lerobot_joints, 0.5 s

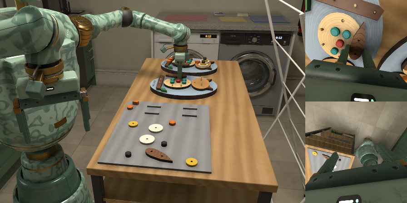R joints 128 52 -103 99 -112 121 -135, 481 -283 267, 1 0 -100, -65 -76 0, 110. L joints 69 93 -73 87 120 -92 -137, 363 612 58, 0 0 -100, -37 93 -1, 36. Torso joints 307. Base. Camera 912 -631 594, -44 77 -45, 87 49 -2
{"right_j1.pos": 127.9, "right_j2.pos": 51.8, "right_j3.pos": -102.6, "right_j4.pos": 98.6, "right_j5.pos": -112.3, "right_j6.pos": 120.9, "right_j7.pos": -135.1, "right_grip.pos": 100, "left_j1.pos": 68.5, "left_j2.pos": 93.3, "left_j3.pos": -73.0, "left_j4.pos": 87.4, "left_j5.pos": 120.0, "left_j6.pos": -92.2, "left_j7.pos": -136.6, "left_grip.pos": 33, "t1.pos": 306.7, "forward.pos": 0.0, "left.pos": 0.0, "turn_left.pos": 0.0}

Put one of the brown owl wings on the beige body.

{"right_j1.pos": 127.8, "right_j2.pos": 51.7, "right_j3.pos": -102.6, "right_j4.pos": 98.6, "right_j5.pos": -112.3, "right_j6.pos": 120.9, "right_j7.pos": -135.1, "right_grip.pos": 100, "left_j1.pos": 67.6, "left_j2.pos": 92.9, "left_j3.pos": -73.8, "left_j4.pos": 86.9, "left_j5.pos": 119.2, "left_j6.pos": -89.9, "left_j7.pos": -137.7, "left_grip.pos": 0, "t1.pos": 306.7, "forward.pos": -0.1, "left.pos": 0.0, "turn_left.pos": 0.0}
